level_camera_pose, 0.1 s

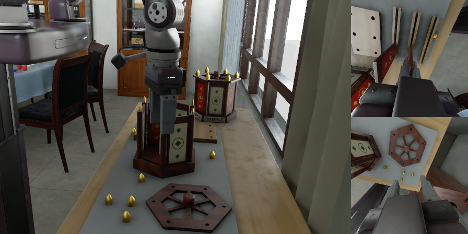R -19 236 649, 1 100 0, 37 0 -93, 58. L -50 343 1194, 0 100 0, -100 0 6, 9. Base. Camera 471, 1 32 95, 100 -4 0
R495559412501600500537500407058 L488586549500600500400500506009 B500500500

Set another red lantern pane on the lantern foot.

L488583549500600500400500506000
